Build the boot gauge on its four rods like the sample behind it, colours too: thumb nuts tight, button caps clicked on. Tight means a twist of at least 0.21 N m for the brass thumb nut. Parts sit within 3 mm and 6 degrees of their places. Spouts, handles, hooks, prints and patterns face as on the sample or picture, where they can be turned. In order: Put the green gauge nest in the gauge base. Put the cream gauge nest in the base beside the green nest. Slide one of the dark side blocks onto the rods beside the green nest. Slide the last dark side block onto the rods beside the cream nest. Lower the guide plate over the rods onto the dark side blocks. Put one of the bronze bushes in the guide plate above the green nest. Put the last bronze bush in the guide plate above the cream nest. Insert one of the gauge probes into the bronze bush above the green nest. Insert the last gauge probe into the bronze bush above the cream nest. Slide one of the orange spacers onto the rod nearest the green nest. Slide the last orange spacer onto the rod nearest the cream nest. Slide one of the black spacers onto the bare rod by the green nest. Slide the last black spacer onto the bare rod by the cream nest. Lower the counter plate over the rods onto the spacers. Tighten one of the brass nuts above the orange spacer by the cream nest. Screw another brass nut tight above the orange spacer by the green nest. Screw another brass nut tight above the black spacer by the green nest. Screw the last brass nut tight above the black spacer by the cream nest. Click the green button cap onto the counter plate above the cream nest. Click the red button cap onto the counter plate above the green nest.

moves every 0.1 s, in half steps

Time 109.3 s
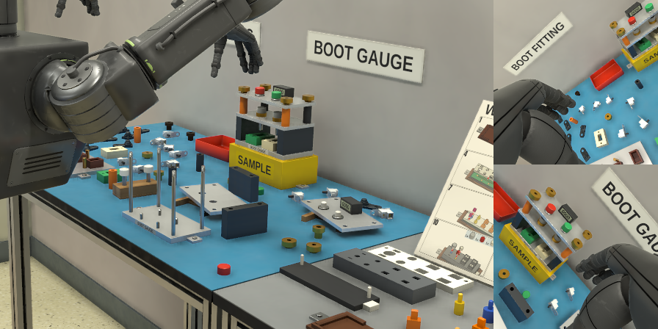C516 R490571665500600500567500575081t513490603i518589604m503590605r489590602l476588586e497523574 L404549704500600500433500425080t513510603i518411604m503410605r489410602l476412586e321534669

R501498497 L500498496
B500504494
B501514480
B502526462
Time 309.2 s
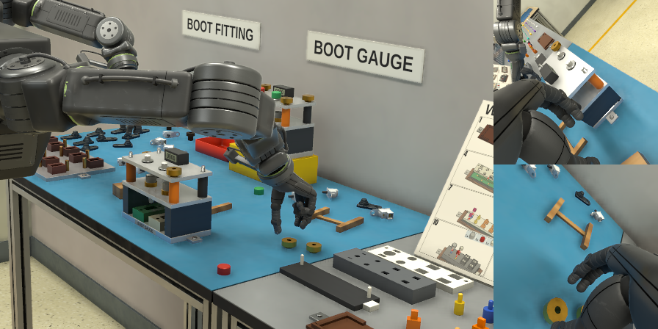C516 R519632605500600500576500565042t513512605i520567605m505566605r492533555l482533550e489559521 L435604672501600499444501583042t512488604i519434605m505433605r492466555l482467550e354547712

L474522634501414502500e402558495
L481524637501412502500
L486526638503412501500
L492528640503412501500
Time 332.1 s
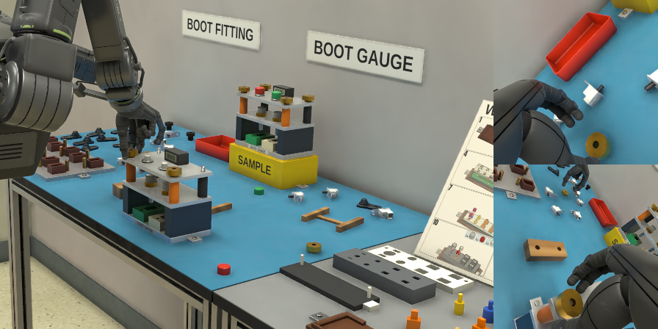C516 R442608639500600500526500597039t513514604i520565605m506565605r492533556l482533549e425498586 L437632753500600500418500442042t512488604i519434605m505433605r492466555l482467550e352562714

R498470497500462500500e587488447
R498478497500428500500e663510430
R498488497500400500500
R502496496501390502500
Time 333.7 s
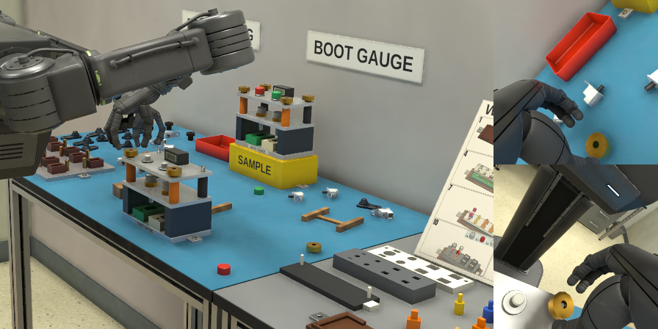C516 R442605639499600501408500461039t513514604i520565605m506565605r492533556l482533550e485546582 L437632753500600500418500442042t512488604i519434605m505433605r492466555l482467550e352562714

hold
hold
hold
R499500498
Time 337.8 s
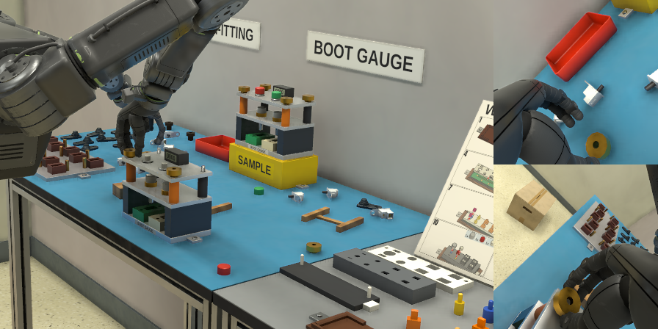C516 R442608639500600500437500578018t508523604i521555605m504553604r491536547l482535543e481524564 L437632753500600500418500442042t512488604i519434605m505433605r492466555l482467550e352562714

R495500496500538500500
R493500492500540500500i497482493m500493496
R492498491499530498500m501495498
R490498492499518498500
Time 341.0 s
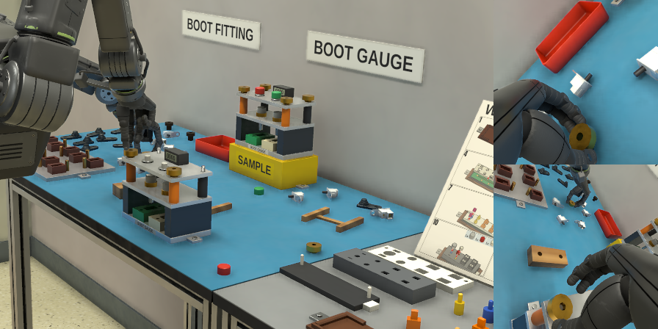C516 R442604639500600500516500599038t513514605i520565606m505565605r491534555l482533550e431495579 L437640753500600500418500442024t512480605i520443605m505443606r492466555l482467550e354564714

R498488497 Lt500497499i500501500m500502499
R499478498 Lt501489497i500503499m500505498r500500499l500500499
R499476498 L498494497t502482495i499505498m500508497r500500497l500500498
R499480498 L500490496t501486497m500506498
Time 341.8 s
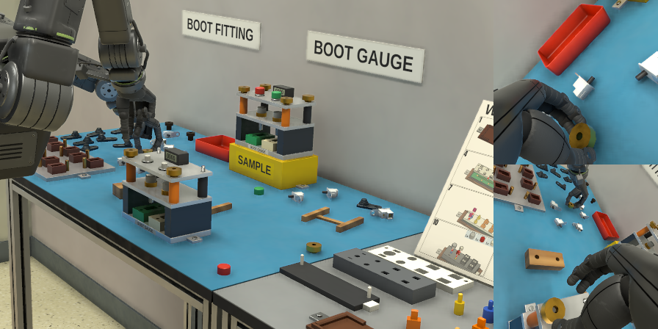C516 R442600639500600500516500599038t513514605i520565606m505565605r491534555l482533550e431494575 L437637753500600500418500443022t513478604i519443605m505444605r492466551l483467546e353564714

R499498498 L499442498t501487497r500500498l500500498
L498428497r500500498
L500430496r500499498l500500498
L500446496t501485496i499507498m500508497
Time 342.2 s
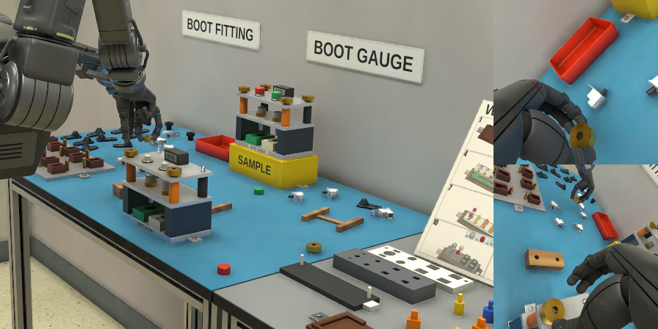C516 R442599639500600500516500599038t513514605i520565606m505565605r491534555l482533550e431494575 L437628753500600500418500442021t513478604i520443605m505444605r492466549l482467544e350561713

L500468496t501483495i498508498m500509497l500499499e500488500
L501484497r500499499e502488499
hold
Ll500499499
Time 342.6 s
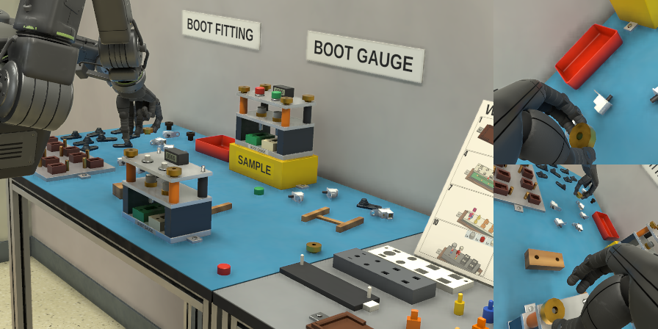C516 R442600639500600500516500599038t513514605i520565606m505565605r491534555l482533550e431494575 L437624753500600500418500442021t512478604i519443605m505445605r492465548l482466543e350559713

hold
Lr499499499
hold
B499499500
B495492500
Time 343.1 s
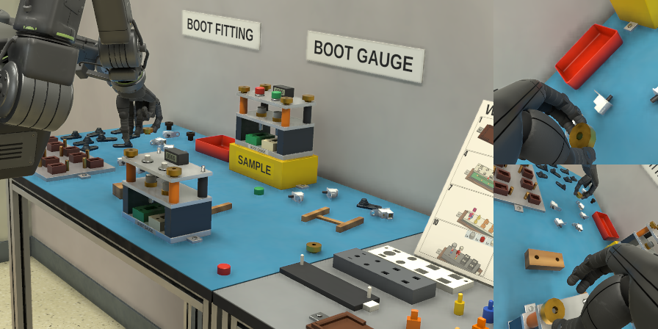C516 R442599639500600500516500599038t513514605i520565606m505565605r491534555l482533550e431494575 L437624753500600500418500442021t512478604i519443605m505445605r491464547l482465542e350559713

B488480500
B482470500
B481469500
B487478500
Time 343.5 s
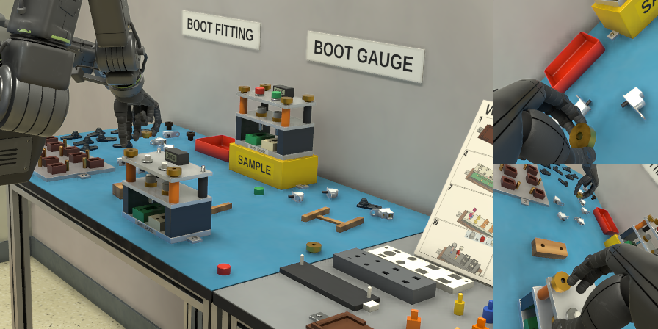C516 R442599626500600500516500599038t513514605i520565606m505565605r491534555l482533550e432494563 L437623740500600500418500442021t512478604i519443605m505445605r491464547l482465542e350559701

hold
hold
hold
hold
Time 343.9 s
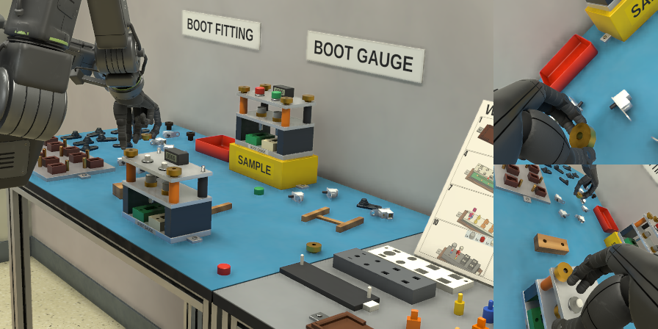C516 R443600625500600500516500599038t513514605i520565606m505565605r491534555l482533550e432494561 L438624738500600500418500442021t512478604i519443605m505445605r491464547l482465542e351559699

hold
hold
hold
hold
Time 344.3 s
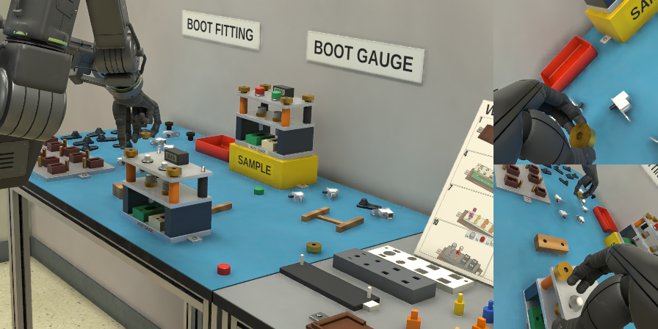C516 R442599624500600500516500599038t513514605i520565606m505565605r491534555l482533550e432494561 L437623738500600500418500442021t512478604i519443605m505445605r491464547l482465542e351559699

hold
hold
hold
R500490496499490514500 L501486486
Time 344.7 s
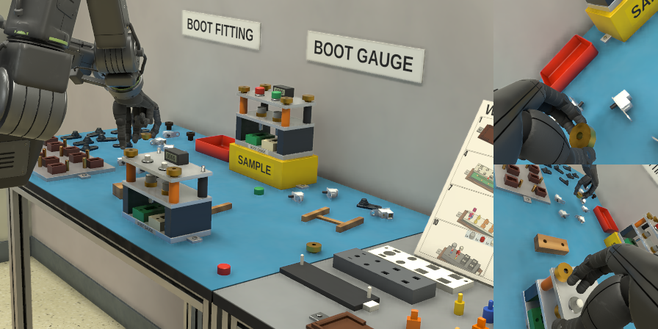C516 R442599624500600500516500599038t513514605i520565606m505565605r491534555l482533550e432494561 L437624738500600500418500442021t512478604i519443605m505445605r491464547l482465542e351559699

R502480499499480526500 L504476472
R511462498499474538500 L510464443
R527448491497474539500e702582386 L520454412
R559444482497484534500e689606375 L524446384
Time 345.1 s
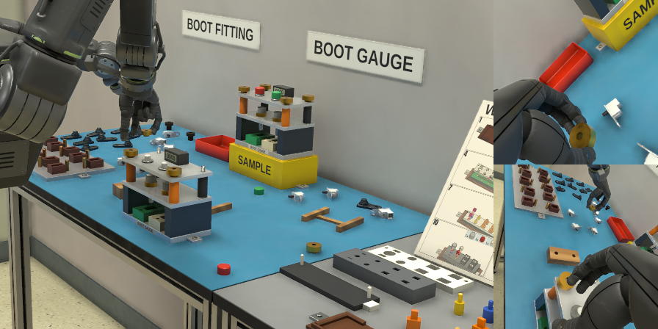C516 R442595625482598497503503600038t513514605i520565606m505565605r491534555l482533550e457500548 L439619731500600500418500442021t512478604i519443605m505445605r491464547l482465542e349558698

R595454472496498525500t500498500i500502500m500502500e660620378 L525442365
R623482465495514515500e617612396 L526444355
R634508460492524507500e583600416 L527448349t500484495i499509497m500509496
R636532459489530502500e561590434 L528452347
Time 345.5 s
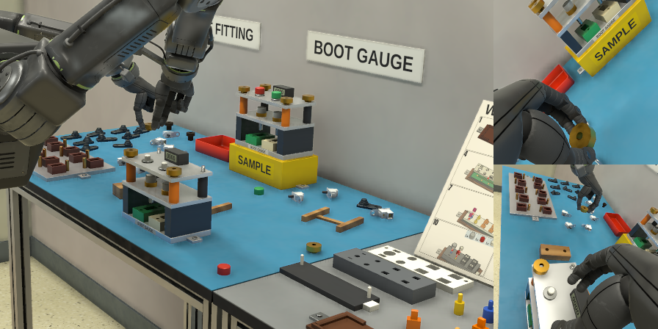C516 R460590620471596496505506600041t513513605i520567606m505567605r491534555l482533550e479518530 L443610708500600501418501442021t512478604i519444605m505445605r491464547l482465542e349555698

R634542460489532497500e549586446 L529454344
R632550460489534497500e543588451 L529456344
R630554461491534496500e537590457 L529460341
R630560461491532496500e532588467 L529466341
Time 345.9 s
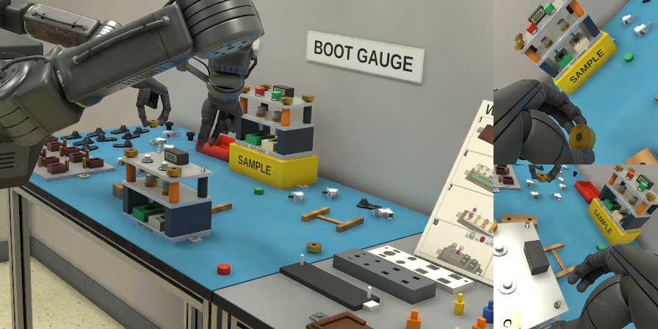C516 R482597613471595495524512596042t513513605i520567606m505567605r491534555l482533550e487533520 L448603683501600501418501442021t511478604i520445605m505445605r491464547l482465542e359548698

R628564462491534496500e523570480 L529472341e613430471
R625570464491538489500e517558485 L529484344e621416454
R620576464493542481500e514552489 L526496355e623406437
R619582465494546474500e513552495 L518516389t503483495i499507498e602426440
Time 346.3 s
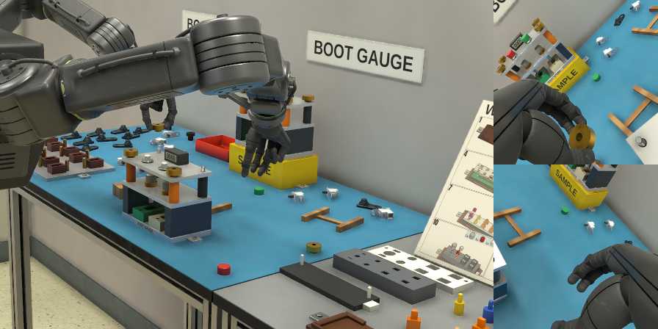C516 R501607608472596496541516590042t513513605i520567606m505567605r491534555l482533550e490544517 L453600661501600501418501442021t511478604i520445605m505445605r491464547l482465542e378536692

R615584467495546473500e513556499 L510528429e574458456
R610586470497544472500e513552506 L503526466
R600584476499542470500
R575576481502534471500
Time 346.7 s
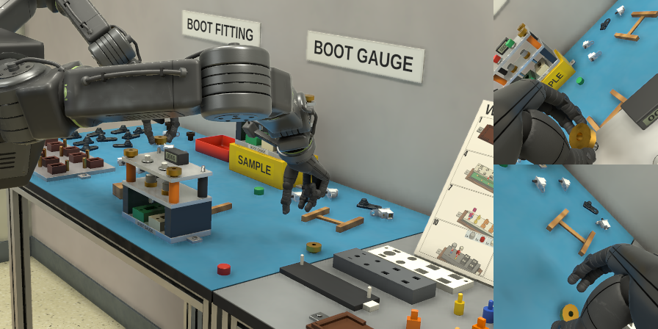C516 R524624601488599498567510573042t513513605i520567606m505567605r491534555l482533550e492553516 L455604648500600500418500442021t512478604i520444605m505445605r491464547l482465542e387530686

R549562489503526473500
R523538496502516480500
hold
L497498499
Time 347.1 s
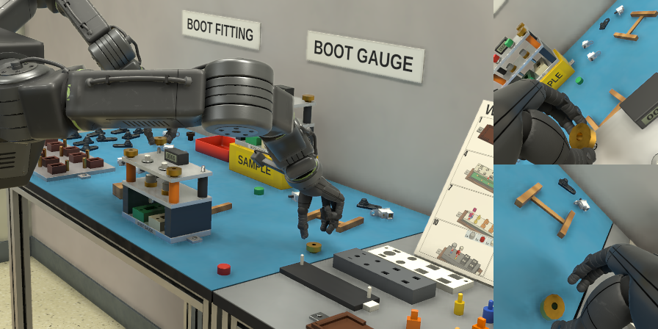C516 R531632599499600500577501564042t513513605i520567606m505567605r491534555l482533550e493557518 L455604648500600500418500442021t512478604i520444605m505445605r491464547l482465542e387531686

hold
hold
hold
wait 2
R497498502 L497500502
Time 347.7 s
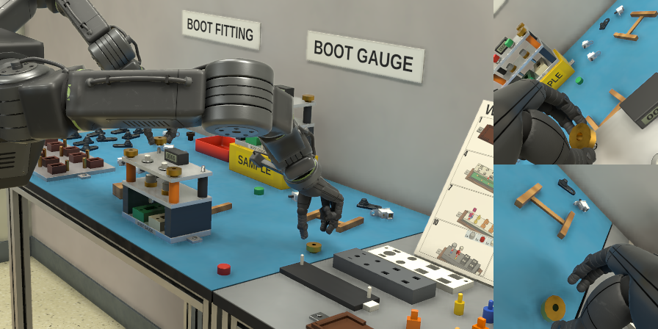C516 R531632599500600500577500564042t513513605i520567606m505567605r491534555l482533550e493557518 L455604648500600500418500442021t512478604i520444605m505445605r491464547l482465542e387531686

hold
R497498502
hold
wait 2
L496502500
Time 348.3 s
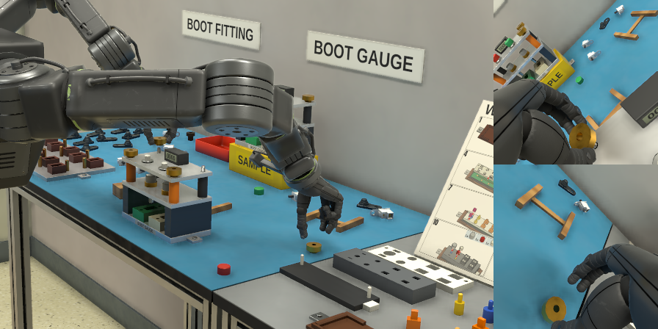C516 R531632600500600500577500564042t513513605i520567606m505567605r491534555l482533550e493557518 L455604649500600500418500442021t512478604i520444605m505445605r491464547l482465542e387531686

L494504501
L494506501
L497508502
L498508501
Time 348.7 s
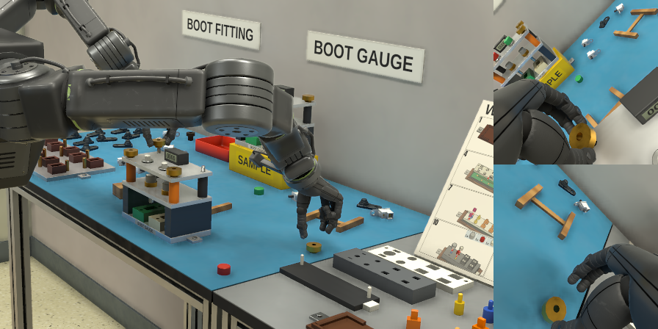C516 R531632600500600500577500564042t513513605i520567606m505567605r491534555l482533550e493557518 L454606649500600500418500442021t512478604i520444605m505445605r491464547l482465542e387531687

L498510501
L497510499
L497510499
hold
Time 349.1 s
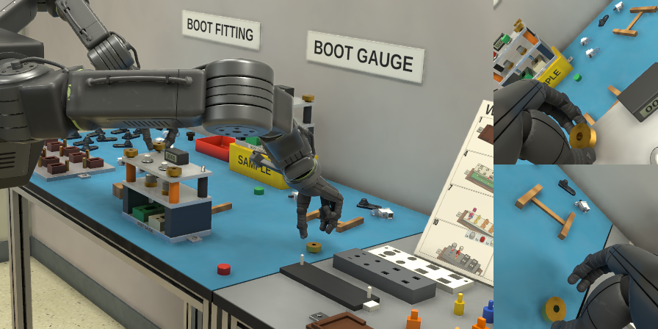C516 R531632600500600500577500564042t513513605i520567606m505567605r491534555l482533550e493557518 L454607649500600500418500442021t512478604i520444605m505445605r491464547l482465542e388532687

L497504499
L497500499
Lt500483495m501508497
hold
hold
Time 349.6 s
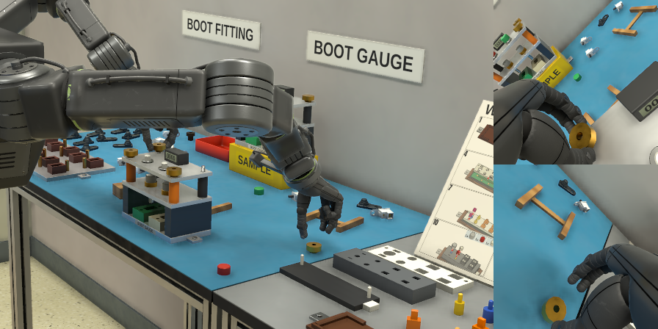C516 R531632600500600500577500564042t513513605i520567606m505567605r491534555l482533550e493557518 L454608649500600500418500442021t512478604i520444605m506445605r491464547l482465542e388533687

Lt500491498i499504499m500505498
L499498498t501500500i499500500m499500500
Lt500501500i500499500m499499500
Lt500502500i500499500m499499500
Lt500502500i500498500m500498500
L498500501t500502500i500497500m500498500
L502500520t500503500i500496500m500496500
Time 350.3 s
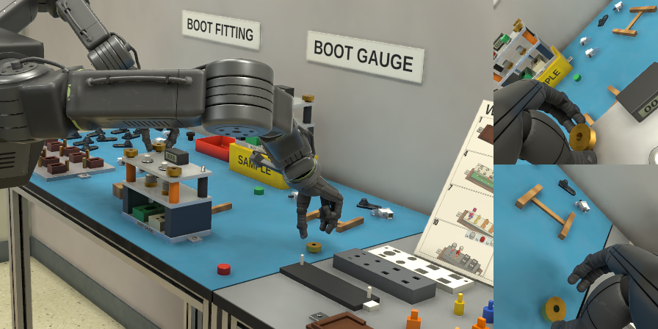C516 R531632600500600500577500564042t513513605i520567606m505567605r491534555l482533550e493557518 L455608649500600500418500442028t512482604i520440605m505441605r491464547l482465542e388533687

L508500537i500498500m500496500r500500501l500500501
L521500543i500499500r500501504l500501503
L533500536t501499500
L543500519r500501502
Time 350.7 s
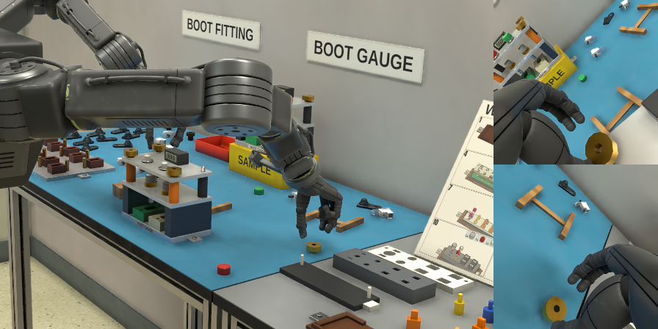C516 R530632600500600500577500564042t513513605i520567606m505567605r491534555l482533550e493557518 L457608655500600500418500442039t510490605i520439605m505438605r491465550l481466545e386534688

L547500498500500500500t503492499e536498483
L534500475t507491500e541494478
L516500460t509493500e536492479
L490498455t511497500
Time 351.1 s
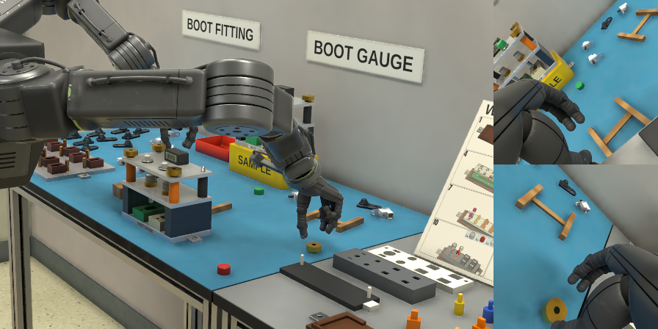C516 R531632600500600500577500564042t513513605i520567606m505567605r491534555l482533550e493557518 L463608654500600500418500443027t508478603i520439605m505438605r491465550l481466545e391534686

L468500461t509503501
L452500482t506507501
L450502502t501510502
L462502522t497511502
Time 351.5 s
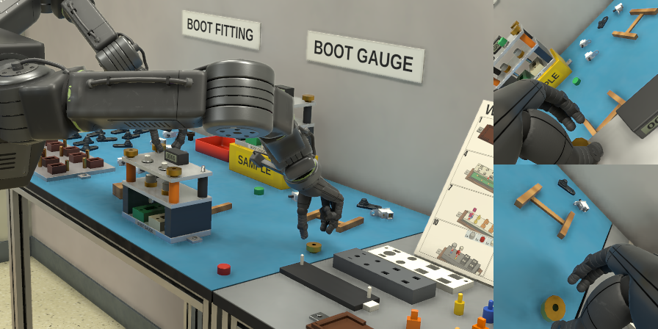C516 R531632599500600500577500564042t513513605i520567606m505567605r491534555l482533550e493557518 L457608649500600500418500442030t522482604i520439605m505438605r491465550l481466545e390533686

L481502534t495509501
L506500538t494504500
L527500535t493499500e502500499
L541500518t492493500e522498490
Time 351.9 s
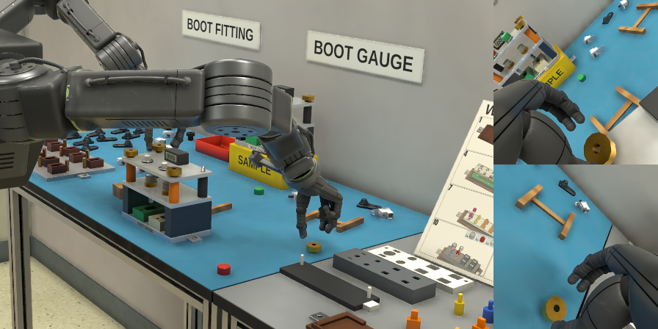C516 R530632600500600500577500564042t513513605i520567606m505567605r491534555l482533550e493558518 L457608654500600500418500442046t516497604i520439605m505438605r491465550l481466545e386534688

L547500500t493487500
L536500479t500482500
L520500463t508481500
L492500456t513486500
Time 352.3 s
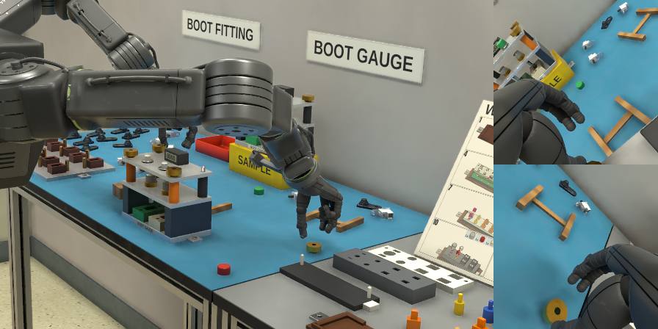C516 R531632600500600500576500564042t513513605i520567606m505567605r491534555l482533550e493558518 L463608653500600500418500443025t503477602i520439605m505438605r491465550l481466545e391534686

L469500460t513495501
L452500477t511504502
L448502498t507512503
L458502520t502518504
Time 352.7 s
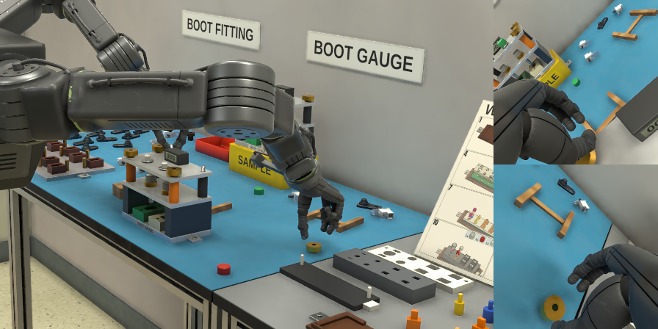C516 R531632599500600500577500564042t513513605i520567606m505567605r491534555l482533550e493558518 L459608649500600500418500443015t522466600i520439605m505438605r491465550l481466545e390533686

L476504535t496522504
L501504541t490522504e483504510
L522504541t484514502
L539502523t484502500
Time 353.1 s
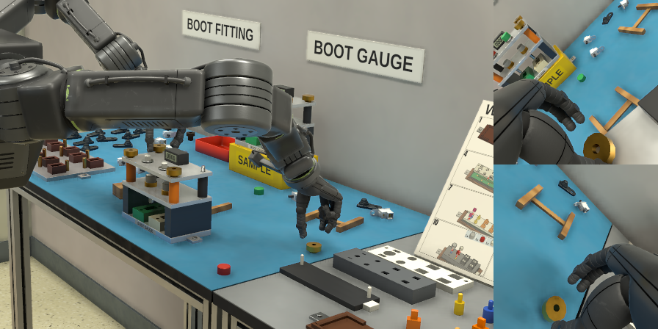C516 R530632600500600500576500564042t513513605i520567606m505567605r491534555l482533550e493557518 L458608655500600500418500442050t519501604i520439605m505438605r491465550l481466545e386534688

L545502501t488492500
L537500480t493485500
L521500465t503483500
L495498456t512482501
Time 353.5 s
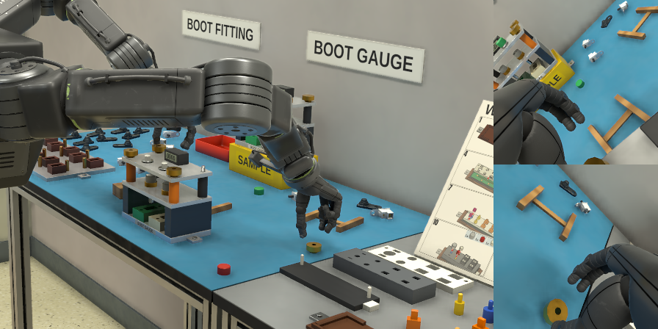C516 R530632601500600500576500564042t513513605i520567606m505567605r491534555l482533550e493558518 L463609654500600500418500443038t493489601i520439605m505438605r491465550l481466545e391534686

L473498458t519485502
L455500466t522493502e494490497
L448500475t521505504e481492504
L455500482t519516506
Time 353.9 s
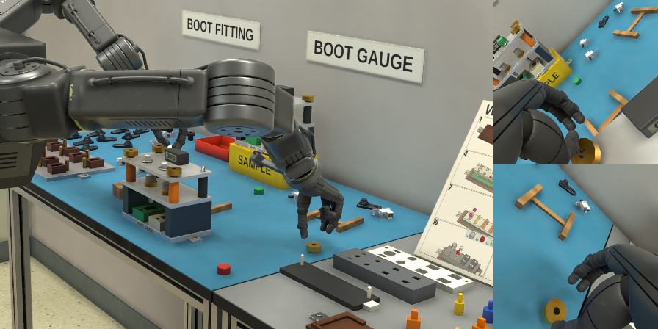C516 R531632600500600500577500564042t513513605i520567606m505567605r491534555l482533550e493557518 L458609650500600500418500443004t511455595i520439605m505438605r491465550l481466545e390533686

Lt515528509
Lt510538510
Lt504545510
Lt499545506
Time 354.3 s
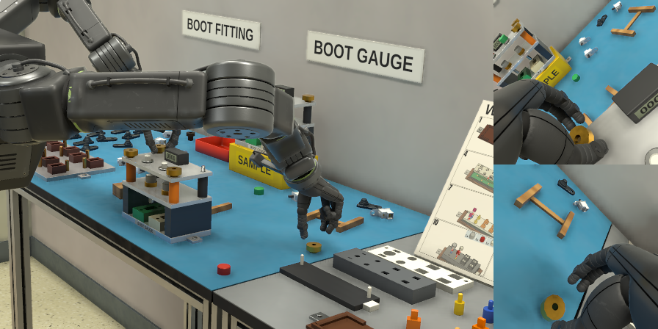C516 R530632599500600500577500564042t513513605i520567606m505567605r491534555l482533550e493557517 L455608648500600500418500442036t526488604i520439605m505438605r491465550l481466545e388532686

Lt491517501r500500501l500500501
Lt490494500i500499500r500501502l501501502
Lt491486501r500501504l501501503
L502500499t495488500
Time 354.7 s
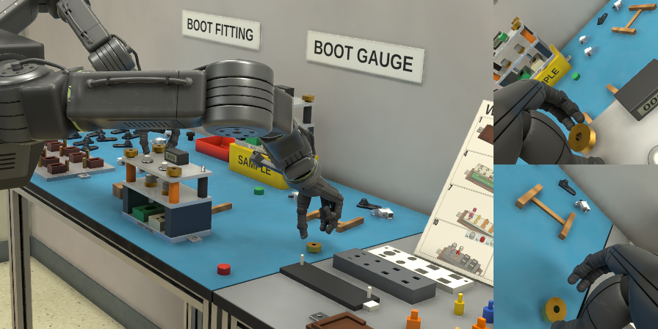C516 R531632600500600500577500564042t513513605i520567606m505567605r491534555l482533550e493558518 L455609649500600500418500442038t515489605i520438605m505438605r491466553l482467548e388533686

L500500500t497493500l500501502
L501500502t498497500r500500501l500500501
Lt498498500l500500501
hold
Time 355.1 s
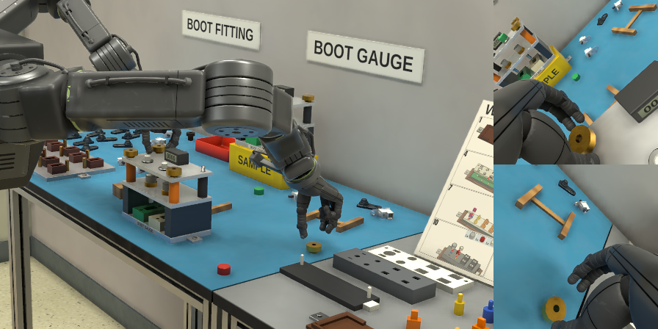C516 R531632600500600500577500564042t513513605i520567606m505567605r491534555l482533550e493558518 L455609649500600500418500442034t513485605i520438605m505438605r491466555l482467549e389533686

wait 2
L495498499t500494500i500504500m501505500r500500501
hold
L495498499i500504500m500505500
Lt500500499i500504500m500505500
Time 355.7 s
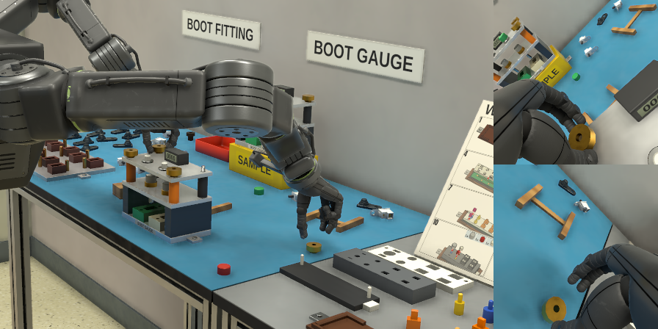C516 R531632600500600500577500564042t513513605i520567606m505567605r491534555l482533550e493558518 L455609649500600500418500442026t513480605i520441605m506443605r491467556l482467550e388533686

Lt500501500i500504500m500505500
Li500504500m500500499
Lt500495500i500501500m500503499
L496498498500506500500t501484496i499506498m499508497r500500498l501500499
L496500498500530500500t502478493i499509497m499511496l501500498
